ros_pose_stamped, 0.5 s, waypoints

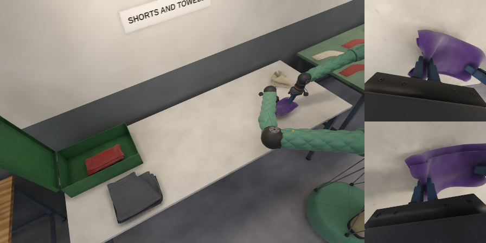R 741 139 77, 2 28 -96, -2 96 28, 10. L 753 309 76, -2 -28 -96, 2 -96 28, 12. Base. Camera -43 1312 1317, 63 -21 -75, -44 -89 -11
right_pose: {position: {x: 0.7408, y: 0.1385, z: 0.0770}, orientation: {x: -0.010, y: 0.990, z: 0.143, w: 0.012}}
right_gripper: {position: 0.0102}
left_pose: {position: {x: 0.7526, y: 0.3088, z: 0.0761}, orientation: {x: 0.990, y: 0.007, z: -0.013, w: 0.141}}
left_gripper: {position: 0.0119}
base: {forward: 0.0000, left: 0.0000, turn_left: 0.000}

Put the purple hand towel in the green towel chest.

right_pose: {position: {x: 0.8537, y: 0.0870, z: 0.2159}, orientation: {x: 0.040, y: 0.989, z: 0.142, w: 0.020}}
right_gripper: {position: 0.0059}
left_pose: {position: {x: 0.8812, y: 0.2545, z: 0.2146}, orientation: {x: 0.989, y: -0.042, z: -0.019, w: 0.140}}
left_gripper: {position: 0.0068}
